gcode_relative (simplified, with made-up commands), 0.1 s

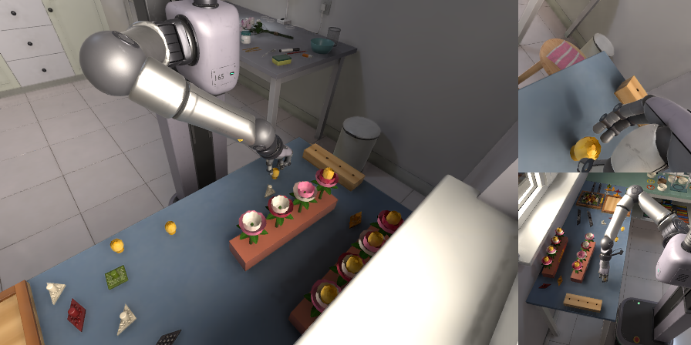R 370 -4 37, 0 0 -100, -7 100 0, 28, tips 12 19 105, 20 60 105, 5 60 106, -8 34 56. Base. Camera 723 -423 549, -51 50 -70, 66 75 6

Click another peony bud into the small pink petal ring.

G91 G1 X0.0 Y0.0 Z0.0 A0.0 B0.0 C0.0 S19.4
M100 (thumb) 0.0 2.0 0.0
M100 (index) -0.3 -1.9 0.0
M100 (middle) 0.0 -1.9 0.0
